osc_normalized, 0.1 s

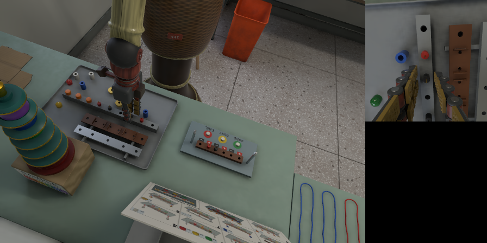R 573 -116 52, -1 0 -100, 96 -29 -1, 28. Base. Camera 1016 -1 743, -53 8 -84, -6 99 13

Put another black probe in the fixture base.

[0.000, 0.000, 0.000, -0.003, -0.005, 0.000, 1.00, 0.000, 0.000, 0.000]
